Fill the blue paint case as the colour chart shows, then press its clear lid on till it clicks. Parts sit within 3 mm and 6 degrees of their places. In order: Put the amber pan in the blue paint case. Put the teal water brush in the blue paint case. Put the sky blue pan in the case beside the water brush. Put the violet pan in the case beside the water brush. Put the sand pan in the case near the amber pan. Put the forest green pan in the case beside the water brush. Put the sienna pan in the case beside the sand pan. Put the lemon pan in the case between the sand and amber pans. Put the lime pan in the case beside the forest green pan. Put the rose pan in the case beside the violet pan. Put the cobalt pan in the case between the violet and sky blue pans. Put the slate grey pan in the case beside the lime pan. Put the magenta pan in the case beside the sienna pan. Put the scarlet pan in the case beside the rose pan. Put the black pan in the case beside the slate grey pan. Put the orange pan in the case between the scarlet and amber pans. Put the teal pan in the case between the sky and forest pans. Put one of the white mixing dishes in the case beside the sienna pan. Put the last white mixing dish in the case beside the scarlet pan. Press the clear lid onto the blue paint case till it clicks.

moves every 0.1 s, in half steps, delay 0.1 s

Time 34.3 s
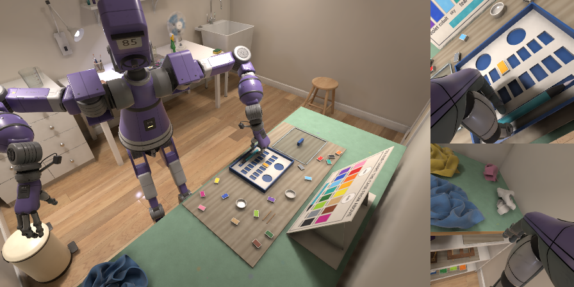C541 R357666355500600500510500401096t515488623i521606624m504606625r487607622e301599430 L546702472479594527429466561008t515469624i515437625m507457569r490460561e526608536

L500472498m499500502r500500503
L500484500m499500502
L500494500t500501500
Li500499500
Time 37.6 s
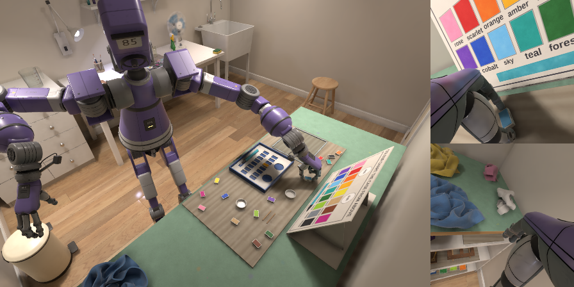C541 R357666355500600500510500401096t515488623i521606624m504606625r487607622e301599430 L601707429500600500404500527021t515478624i515429625m506456574r490460566e533637493

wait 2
Lt500494500i500505500
hold
Li500505500
Lt500499500i500501500
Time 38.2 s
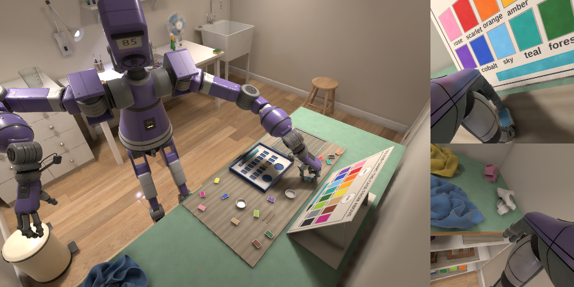C541 R357666355500600500510500401096t515488623i521606624m504606625r487607622e301599430 L601707429500600500404500527016t515474625i515431626m506456574r490460566e533637493

Lt500495499i500506499m500500499r500500499
Lt501493498i501508498m500500497r500500497
L500492500
L500480500t501492498i501509498m500500497r500500497
L495466506500502500500i501508498m500500497r500500497
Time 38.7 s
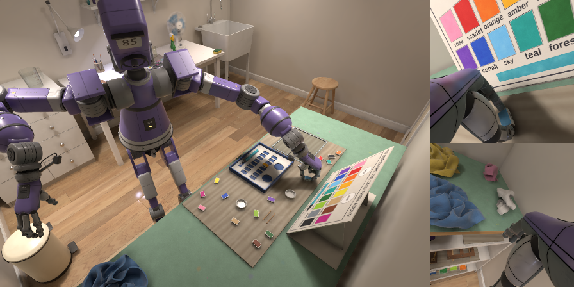C541 R357666355500600500510500401096t515488623i521606624m504606625r487607622e301599430 L601706429500600500404500527014t515474624i515433625m506456571r490460563e533637493

L483456510500508500500m500500497
L468456523500512500500m500500497r500500497e508464561
L450466537500518500500
L431480549500520502500m500500497r500499498
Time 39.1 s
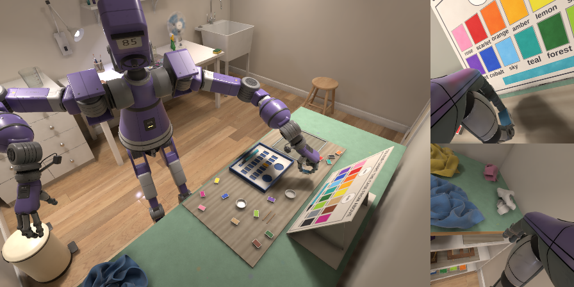C541 R357666354500600500510500401096t515488623i521606624m504606625r487607622e301599430 L596697432501600500406501533014t515474624i515433625m506456568r490460560e535632501

L416494558500522502500
L409500563500522502500
L407502567500522502500m500499499r500499499
L405502569500522502500
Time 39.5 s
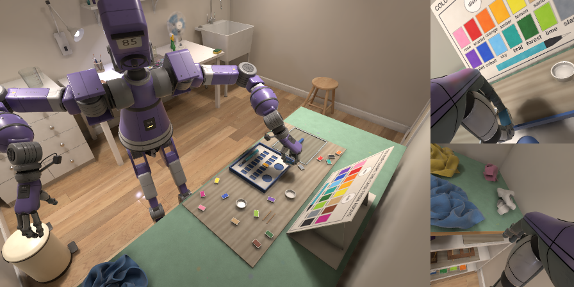C541 R357666355500600500510500401096t515488623i521606624m504606625r487607622e301599430 L579695445501600500412501548014t515474624i515433625m506456565r490459559e533622521

L407502567500522502500
L412506562502522504500
L420512554502522504500
L440520542500520502500
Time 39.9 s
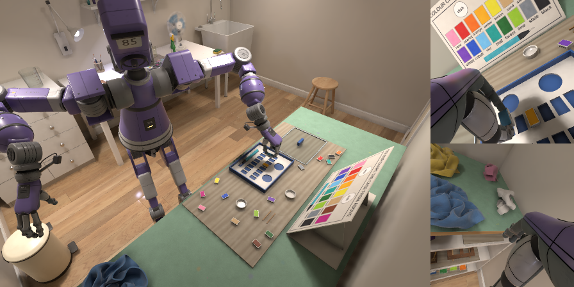C541 R357666355500600500510500401096t515488623i521606624m504606625r487607622e301599430 L559696458501600500421501562014t515474624i515433625m506455565r490458558e527609535

L459528530500516502500
L476532518500510502500
L491530507
L498520502
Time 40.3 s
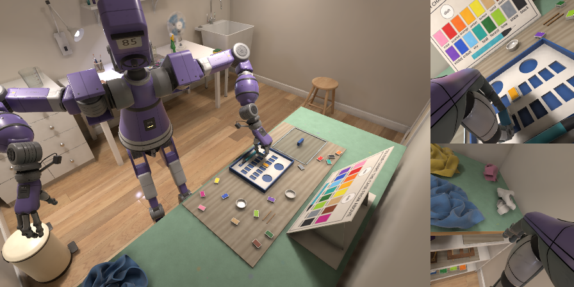C541 R357666355500600500510500401096t515488623i521606624m504606625r487607622e301599430 L551701464500600500428500569014t515474624i515433625m506455565r490458558e525605539

L500508500
hold
hold
hold
L500504500
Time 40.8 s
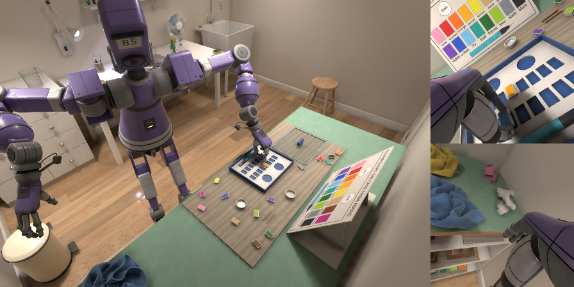C541 R357666355500600500510500401096t515488623i521606624m504606625r487607622e301599430 L551703464500600500428500569014t515474624i515433625m506455565r490458558e525606538

L500508500500498500500
L500510500
L500506500
hold
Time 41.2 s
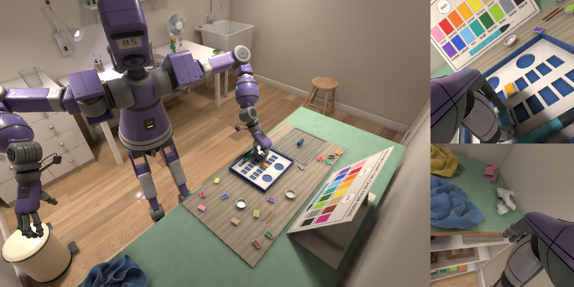C541 R357666355500600500510500401096t515488623i521606624m504606625r487607622e301599430 L551705464500600500427500568014t515474624i515433625m506455565r490458558e526607537

hold
Lt500494499i500505499
Lt500498500i500502500
Lt500501500i500499500
Lt500501500i500499500
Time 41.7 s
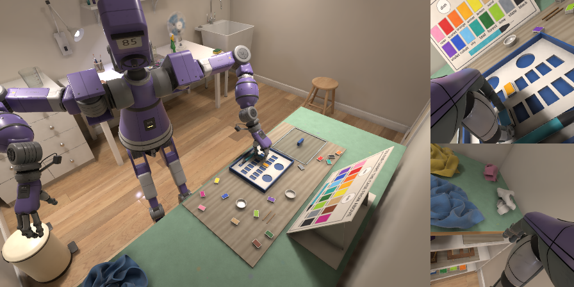C541 R357666355500600500510500401096t515488623i521606624m504606625r487607622e301599430 L551705464500600500427500568015t515474625i515432626m506455565r490458558e526608537

Lt500502500i500498500
Lt500502500i500498500
Lt500502500i500498500
Lt500502500m500501503r500501503
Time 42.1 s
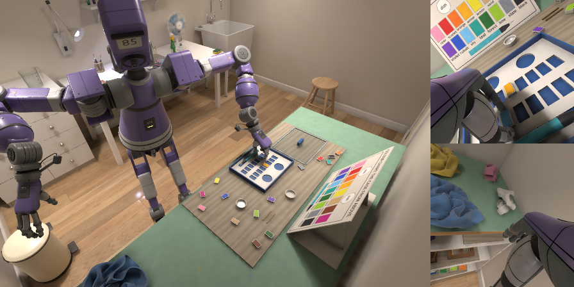C541 R357666355500600500510500401096t515488623i521606624m504606625r487607622e301599430 L551705464500600500427500568019t515476625i515430626m506455565r490458558e526608537

Li500499500m500501506r500501505
Li500499500m500501507r500501506
Lm500500506r500501505
L500492500m500500503
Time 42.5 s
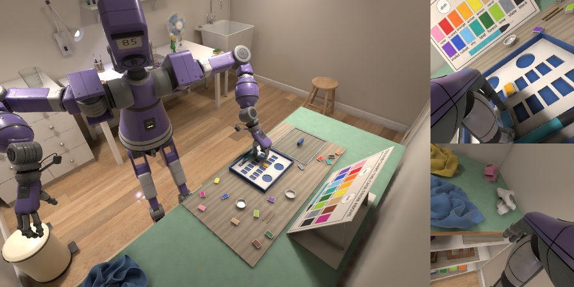C541 R357666355500600500510500401096t515488623i521606624m504606625r487607622e301599430 L551705464500600500427500568020t515478624i515428626m506457571r490459563e526608537

L500482498m500500502r500500502
L499472488500498500500m500500502
L501468474500496500500
L503472454500492500500
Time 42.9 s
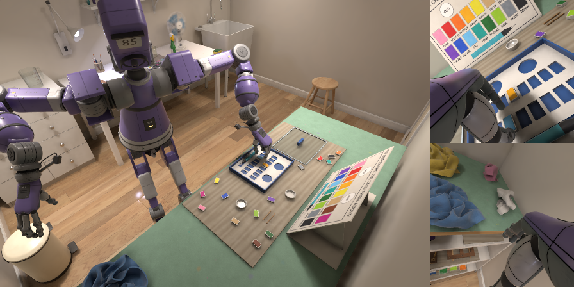C541 R357666355500600500510500401096t515488623i521606624m504606625r487607622e301599430 L551700462500600500426500568020t515478624i515428626m506457574r490460566e525606538

L502482436500490500500
L504490418500490500500
L503496406500492500500
L503500404502492500500
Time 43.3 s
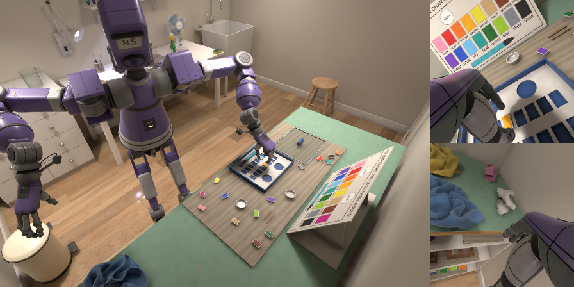C541 R357666355500600500510500401096t515488623i521606624m504606625r487607622e301599430 L552697447500600500422500562020t515478624i515428626m506457574r490460566e529613532

L504500402500490500500e522562422
L504500402500490498500e518550415
L504498400500490498500e511550411
L504498402500492500500e505548408
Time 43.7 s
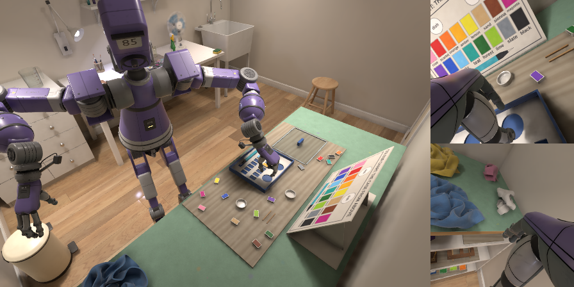C541 R357666355500600500510500401096t515488623i521606624m504606625r487607622e301599430 L553697426500600500418500557020t515478624i515428626m506457574r490460566e534627516

L503500406500492500500e499540409
L502504416498490498500e494532417
L501504426498490498500
L501510448500492498500
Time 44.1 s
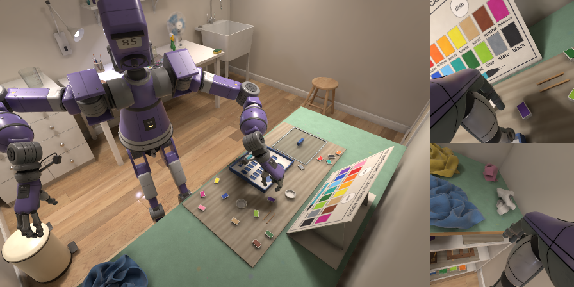C541 R357666355500600500510500401096t515488623i521606624m504606625r487607622e301599430 L554697406499600500414499551020t515478624i515428626m506457574r490460566e534636496

L503512468
L501512486498498500500
L500510496
hold
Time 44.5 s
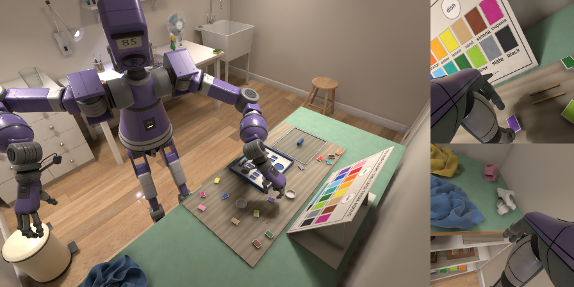C541 R357666355500600500510500401096t515488623i521606624m504606625r487607622e301599430 L554699400500600500412500548020t515478624i515428626m506457574r490460566e532639487

hold
hold
L498518502
L498532502500500498500
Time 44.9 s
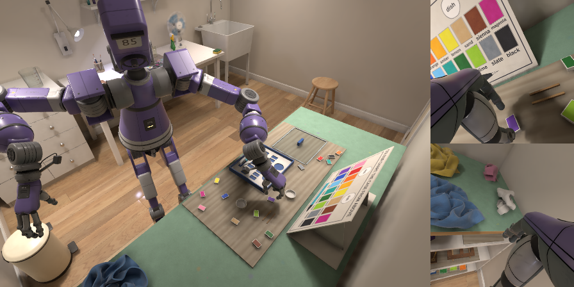C541 R357666355500600500510500401096t515488623i521606624m504606625r487607622e301599430 L554700400500600500412500548020t515478624i515428626m506457574r490460566e532639487

L498534500
L500524498
L500514500
L500506502
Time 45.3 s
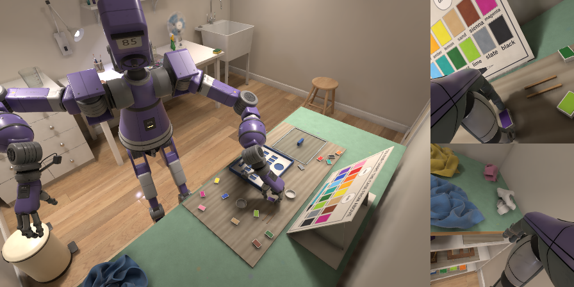C541 R357666355500600500510500401096t515488623i521606624m504606625r487607622e301599430 L554707400501600500412500548020t515478624i515428626m506457574r490460566e531642486

hold
hold
Lt500497500i500503500
Lt500495500i500506500
Lt500495500
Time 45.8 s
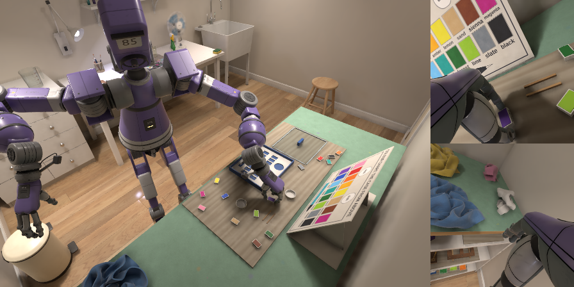C541 R357666355500600500510500401096t515488623i521606624m504606625r487607622e301599430 L554707400501600500412501548019t515477624i515429626m506457574r490460566e531642487

Lt500495500i500506500
Lt500498499i500503499
Lt501493498i501507498m500500498r500500498
L500498500i501508498m500500497r500500497
L500486500t501492498
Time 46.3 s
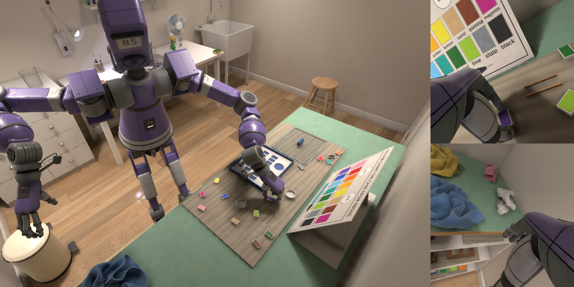C541 R357666355500600500510500401096t515488623i521606624m504606625r487607622e301599430 L554707400501600500412501548014t515474624i515433625m506457573r490460565e531642487

L500472502m500500497r500500497
L501460512500502500500m500500497r500500497
L503454528502504500500m500500497
L505462551500506500500t500493499i501508498m500500497r500500497
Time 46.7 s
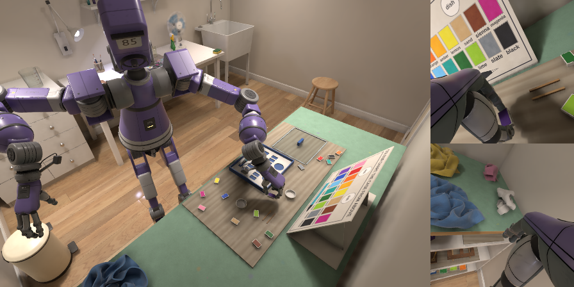C541 R357666354500600500510500401096t515488623i521606624m504606625r487607622e301599430 L554700402501600500413501549014t515473624i515433626m506457570r490460561e532640489

L507472573500510500500
L509488593500510502500m500500497r500499498e511454594
L510496605500510502500
L511500612500510502500
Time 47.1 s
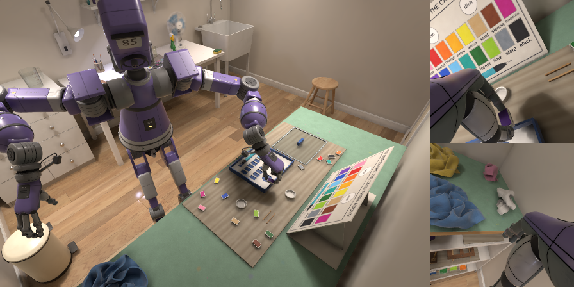C541 R357666355500600500510500401096t515488623i521606624m504606625r487607622e301599430 L556695419501600500416501555014t515474624i515433625m506457566r490459558e535632504

L511500614500510500500m500499498r499499499
L511500614502510500500
L511500612502510502500
L511502612500510502500
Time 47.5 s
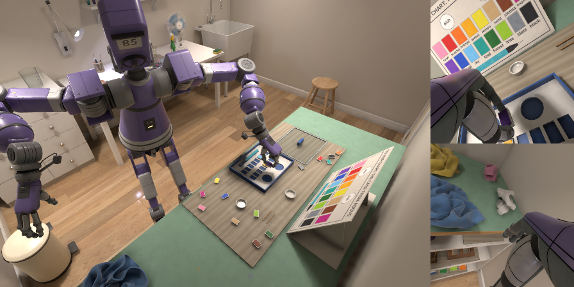C541 R357666355500600500510500401096t515488623i521606624m504606625r487607622e301599430 L558695443501600500421501561014t515474624i515433625m506456564r489458557e531619526

L511502610500508500500
L508506599500508500500
L508514583500510502500
L506524559500508502500
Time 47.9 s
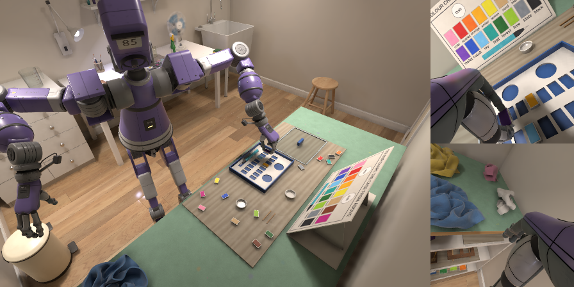C541 R357666355500600500510500401096t515488623i521606624m504606625r487607622e301599430 L559696466501600499425501566015t515474624i515433625m506456564r489458557e524604539

L504530539502506500500
L502528518
L499526506
L500514500
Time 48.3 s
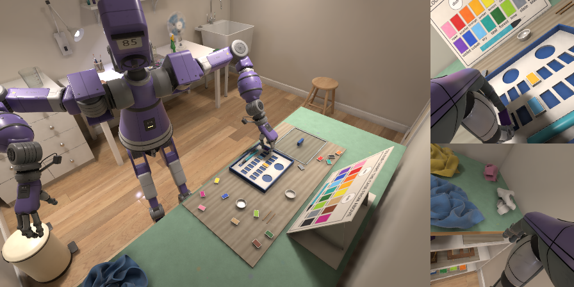C541 R357666355500600500510500401096t515488623i521606624m504606625r487607622e301599430 L560702473501600500428500569015t515474624i515433625m506456564r489458557e523602541

hold
hold
L500504498500498500500
L500508498500494500500
L500508500
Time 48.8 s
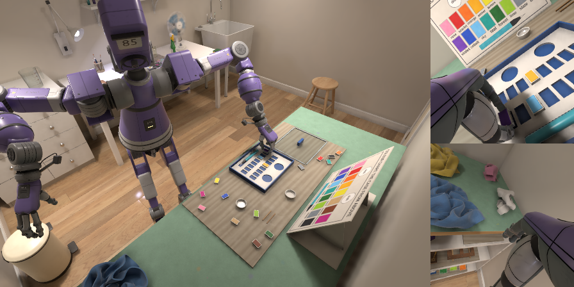C541 R357666355500600500510500401096t515488623i521606624m504606625r487607622e301599430 L560703473500600500427500569015t515474624i515433625m506456564r489458557e523604541

L500506500
L500504500
hold
hold
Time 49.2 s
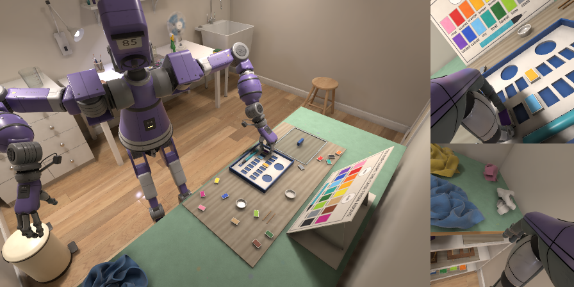C541 R357666355500600500510500401096t515488623i521606624m504606625r487607622e301600430 L560705473501600500426500567015t515474624i515433625m506456564r489458557e524605540

Lt501494499i500505499
Lt500498500i500502500
Lt500501500i500499500
Lt500502500i500499500
Lt500502500i500498500
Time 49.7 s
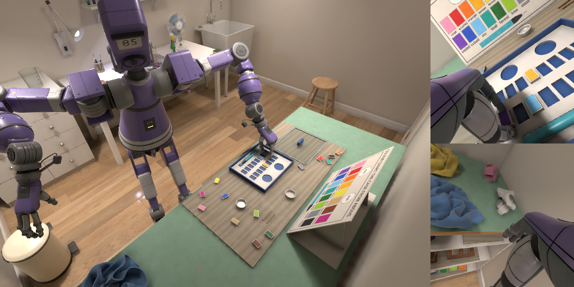C541 R357666355500600500510500401096t515488623i521606624m504606625r487607622e301599430 L560705473501600500426500567016t515474625i515432626m506456564r489458557e524605540

Lt500503500i500498500
Lt500503500i500497500
Lt500504500i500497500
hold
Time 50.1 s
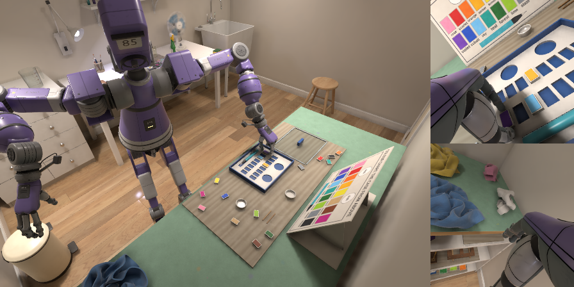C541 R357666355500600500510500401096t515488623i521606624m504606625r487607622e301600430 L560705473501600500426500567019t514477625i515430626m506456564r489458557e524605540

hold
L500498500t501500500
L500490500t500499500
L500482498m500501503r500501503
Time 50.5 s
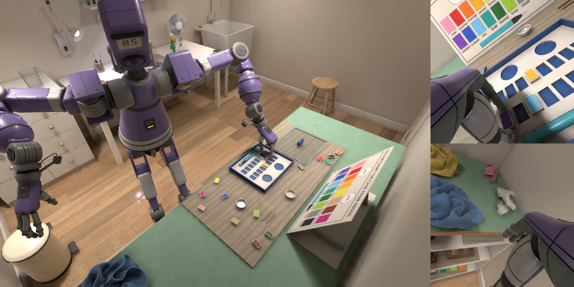C541 R357666355500600500510500401096t515488623i521606624m504606625r487607622e301600430 L560704473500600500426500567022t515479624i515428626m506456564r489458557e524605540

L495474489m500500506r500501505
L486468475m500501507r500501505
L476472453500498500500m500500506r501501505
L470482435500496500500m500500502r501501504
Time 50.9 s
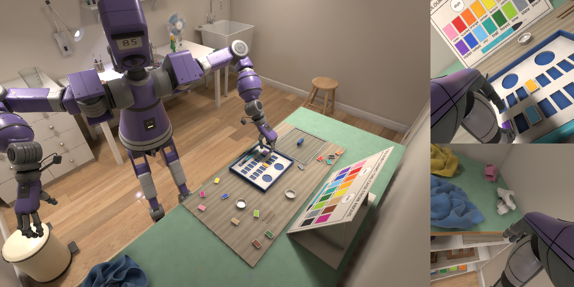C541 R357666355500600500510500401096t515488623i521606624m504606625r487607622e301599430 L558698469501600500426500567021t515478624i515428626m506457570r489459562e523602541

L460490416m500500502
L455496405500498500500m500500502
L451500401500498500500
L453500401500498500500
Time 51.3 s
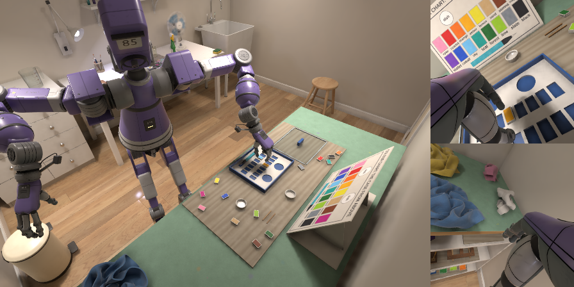C541 R357666355500600500510500401096t515488623i521606624m504606625r487607622e301600430 L550697450500600500424500565021t515478624i515428626m506457573r490460565e528611535

L452500399500498500500
L452500399500496500500m500500501e521566412
L452500399e515558405
L453500401498498500500e507554404
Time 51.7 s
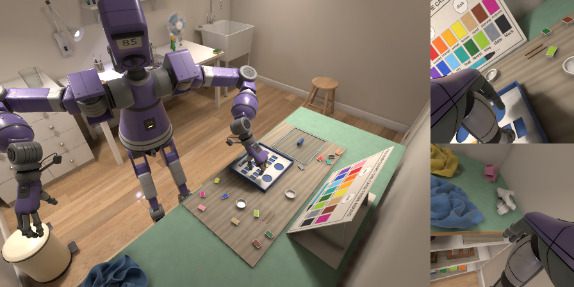C541 R357666355500600500510500401096t515488623i521606624m504606625r487607622e301599430 L539697429500600500423500563021t515478624i515428626m506457574r490460566e533626519

L451502401500498500500e500552400
L453498401500498500500e492546397
L450498399500498500500e484542394
L451502403e478534395
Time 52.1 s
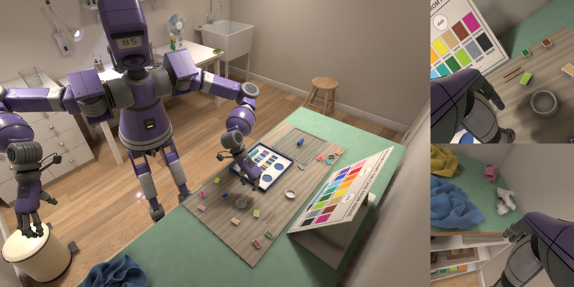C541 R357666355500600500510500401096t515488623i521606624m504606625r487607622e301599430 L529697407500600500422500562021t515478624i515428626m506457574r490460566e534637497

L451500401498496500500e470528395
L455500405e466522400
L458502413498498498500
L463506428500498498500
